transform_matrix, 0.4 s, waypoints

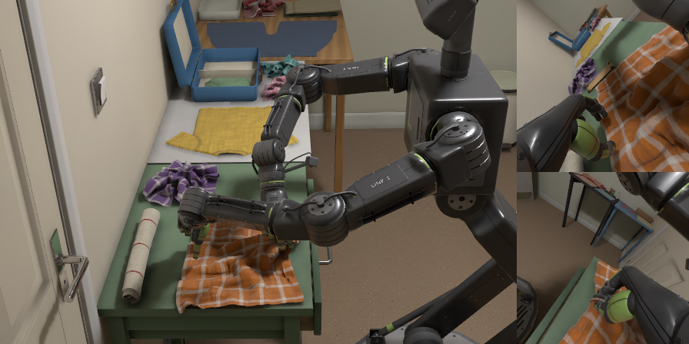R 407 122 840, -13 1 -99, 0 100 1, 0, tips 16 38 123, 24 50 126, 6 49 124, -10 43 56, -22 42 51. L 626 111 828, 18 -5 -98, -3 100 -5, 46, tips 15 -16 124, 24 -77 125, 6 -77 125, -10 -40 66, -22 -39 59. Base. Camera 398 1498 1828, 4 -87 -50, -100 -3 -3
right matrix: -0.992 0.004 -0.130 0.407 0.003 1.000 0.007 0.122 0.130 0.007 -0.992 0.840; gripper: 0.000; thumb: 0.016 0.038 0.123; index: 0.024 0.050 0.126; middle: 0.006 0.049 0.124; ring: -0.010 0.043 0.056; little: -0.022 0.042 0.051
left matrix: -0.984 -0.034 0.177 0.626 -0.043 0.998 -0.047 0.111 -0.175 -0.053 -0.983 0.828; gripper: 0.046; thumb: 0.015 -0.016 0.124; index: 0.024 -0.077 0.125; middle: 0.006 -0.077 0.125; ring: -0.010 -0.040 0.066; little: -0.022 -0.039 0.059
base: 0.000 0.000 0.000

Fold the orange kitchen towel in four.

right matrix: -0.992 0.004 -0.129 0.408 0.003 1.000 0.007 0.122 0.129 0.006 -0.992 0.840; thumb: 0.021 0.078 0.100; index: 0.017 0.029 0.114; middle: 0.004 0.032 0.113; little: -0.021 0.041 0.051
left matrix: -0.984 -0.035 0.177 0.624 -0.043 0.998 -0.047 0.111 -0.175 -0.054 -0.983 0.813; gripper: 0.045; thumb: 0.015 -0.017 0.124; middle: 0.007 -0.077 0.125; little: -0.021 -0.039 0.059
